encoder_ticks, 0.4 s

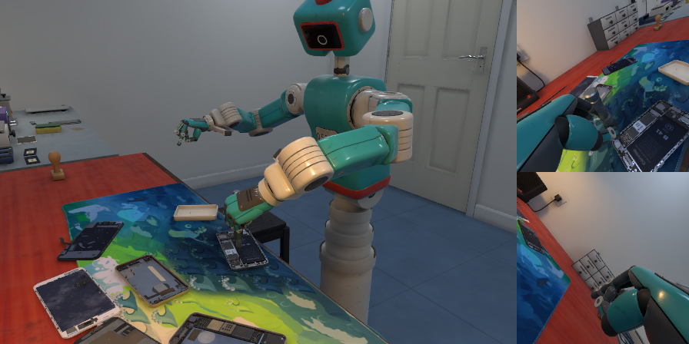R joints 13 64 -3 132 15 -47 53, 409 -220 864, 67 3 -74, 74 4 67, 0, tips 14 29 53, 12 32 82, 4 29 49, -6 27 43, -15 25 40. L joints 100 47 -94 44 136 -64 -24, 479 226 834, -15 -48 -86, -94 34 -2, 4, tips 10 -22 83, 10 -42 83, 4 -29 42, -6 -27 38, -14 -27 34. Torso joints 207. Camera 745 728 1108, -49 -81 -31, -85 52 -1
2197,2772,2011,3553,2216,1513,2651,0,14,29,53,12,32,82,4,29,49,-6,27,43,-15,25,40,3186,2582,975,2546,3598,1322,1770,4,10,-22,83,10,-42,83,4,-29,42,-6,-27,38,-14,-27,34,207

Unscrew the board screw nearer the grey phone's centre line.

2198,2772,2011,3553,2216,1513,2651,0,14,29,53,12,31,82,4,29,49,-6,27,43,-14,26,40,3188,2592,974,2567,3595,1328,1777,0,10,-32,80,12,-31,80,4,-29,43,-6,-27,38,-13,-27,34,207
